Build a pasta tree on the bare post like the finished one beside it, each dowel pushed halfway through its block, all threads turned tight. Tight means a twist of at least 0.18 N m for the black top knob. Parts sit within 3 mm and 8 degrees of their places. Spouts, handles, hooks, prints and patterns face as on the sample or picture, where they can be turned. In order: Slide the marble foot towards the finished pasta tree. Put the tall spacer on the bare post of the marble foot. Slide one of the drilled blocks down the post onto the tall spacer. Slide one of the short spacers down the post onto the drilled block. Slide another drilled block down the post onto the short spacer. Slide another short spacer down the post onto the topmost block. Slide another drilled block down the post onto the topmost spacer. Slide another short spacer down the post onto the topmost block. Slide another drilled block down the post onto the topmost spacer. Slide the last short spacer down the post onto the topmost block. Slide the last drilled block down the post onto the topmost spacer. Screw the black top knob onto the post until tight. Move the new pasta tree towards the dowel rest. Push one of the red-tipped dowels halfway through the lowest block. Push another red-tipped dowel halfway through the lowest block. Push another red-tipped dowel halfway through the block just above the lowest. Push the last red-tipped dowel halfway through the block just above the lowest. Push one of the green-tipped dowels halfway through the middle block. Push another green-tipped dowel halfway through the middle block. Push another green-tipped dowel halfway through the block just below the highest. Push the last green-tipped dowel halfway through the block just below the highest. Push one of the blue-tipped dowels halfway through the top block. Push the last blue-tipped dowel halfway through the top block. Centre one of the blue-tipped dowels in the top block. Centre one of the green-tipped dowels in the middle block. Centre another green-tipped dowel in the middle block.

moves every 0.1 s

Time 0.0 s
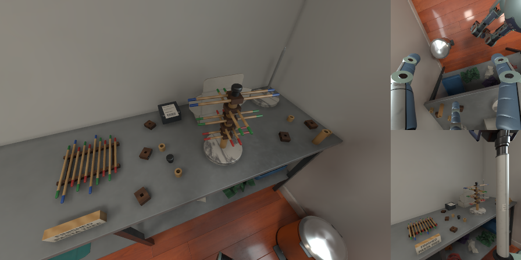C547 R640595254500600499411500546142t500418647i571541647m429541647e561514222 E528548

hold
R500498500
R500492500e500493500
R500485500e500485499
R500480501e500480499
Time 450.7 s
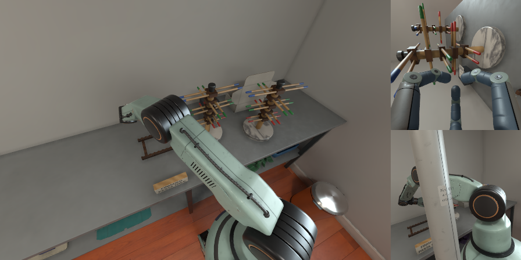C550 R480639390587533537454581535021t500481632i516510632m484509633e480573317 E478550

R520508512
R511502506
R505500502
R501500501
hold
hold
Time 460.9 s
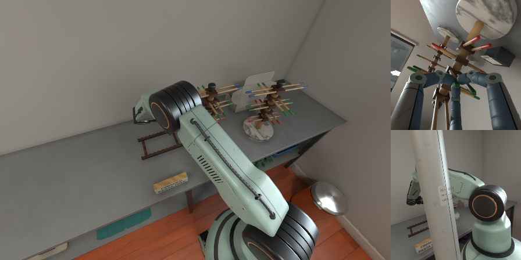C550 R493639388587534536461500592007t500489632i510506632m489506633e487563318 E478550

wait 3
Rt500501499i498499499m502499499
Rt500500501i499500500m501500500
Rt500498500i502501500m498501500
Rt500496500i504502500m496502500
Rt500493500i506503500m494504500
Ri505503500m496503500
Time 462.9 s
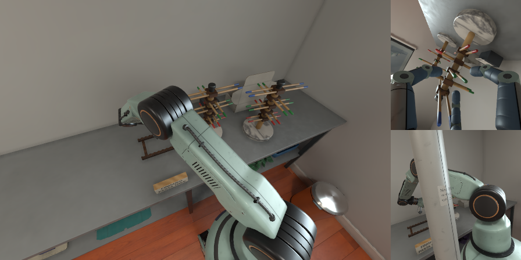C550 R479638379584542536461500592058t500463639i532519640m468519640e482564313 E478550

R486485469494500515500
R496480468493500516500
R505477469493500517500
R513476474493501517500
R518476479492501517500
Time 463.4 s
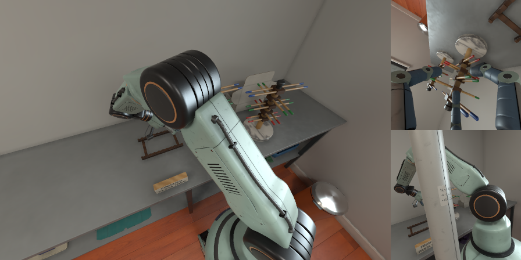C550 R480628363567569529461499592059t500463639i532519640m468519640e494540302 E478550

R521477486492501517500
R521479491493500517500
R520482495493500516500
R519484498493501516500
R518486500493501516500
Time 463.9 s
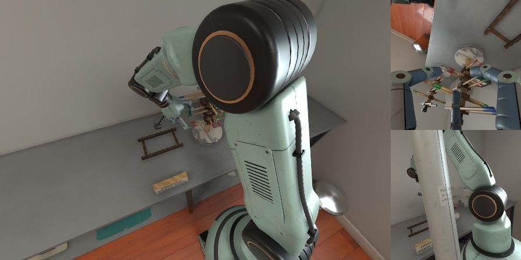C550 R490618359542589518461500592059t500463639i532519640m468519640e515522293 E478550

R518487501493500516500
R518488502493500516500
R518488504493500517500
R520488505493500517500
R522487505494500516500
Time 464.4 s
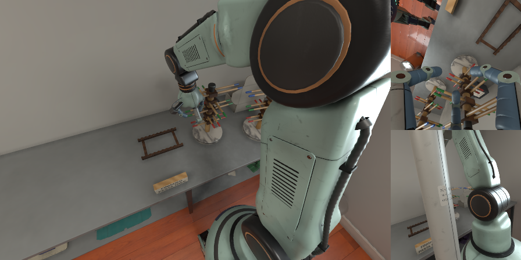C550 R500612360512599505461500592059t500463639i532519640m468519640e529516287 E478550

R521487505495500513500
R517489505496500510500
R509494503
R503499501499500501500
R500500500
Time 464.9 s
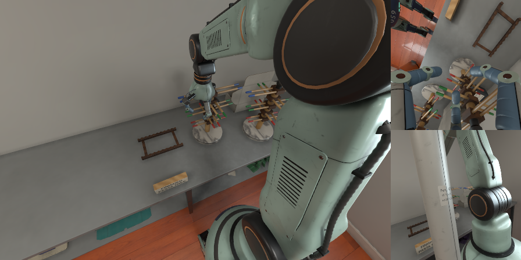C550 R505609362500600500461500592059t500463639i532519640m468519640e535515286 E478550

R500500500500500500500
hold
hold
hold
hold
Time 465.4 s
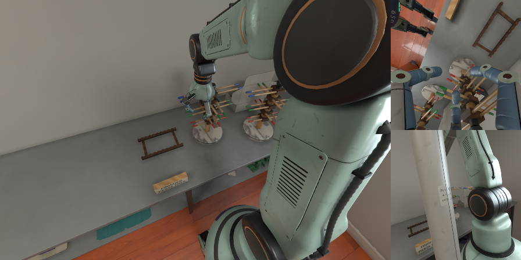C550 R505609362500600500461500592059t500463639i532519640m468519640e535515286 E478550

hold
hold
hold
hold
hold
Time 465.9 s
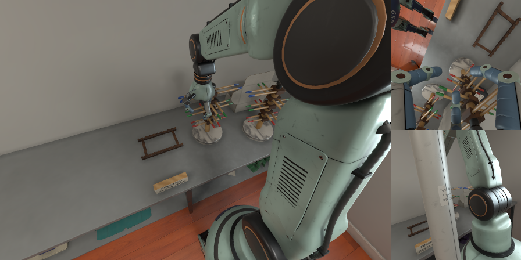C550 R505609362500600500461500592059t500463639i532519640m468519640e535515286 E478550

done
